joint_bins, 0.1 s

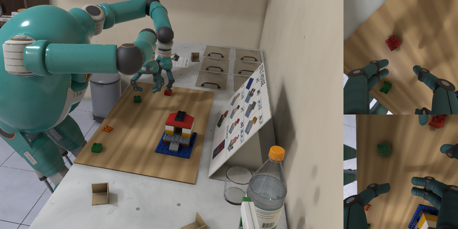R joints 119 18 -80 95 92 -84 83, 370 131 95, 0 0 -100, 95 32 0, 39, tips 0 -29 129, 12 28 130, -12 28 131. L joints 93 83 -70 128 -92 81 30, 411 244 77, 0 1 -100, 80 -61 -1, 52, tips 0 35 146, 12 -34 147, -12 -34 146. Torso joints 384. Base. Camera 738 -1040 739, -18 83 -52, 97 24 4

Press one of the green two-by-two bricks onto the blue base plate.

130 117 127 125 126 129 131 80 128 128 128 128 128 128 128 128 128 128 128 128 128 128 128 128 103 128 128 128 128 128 128 128 128 128 128 128 128 128
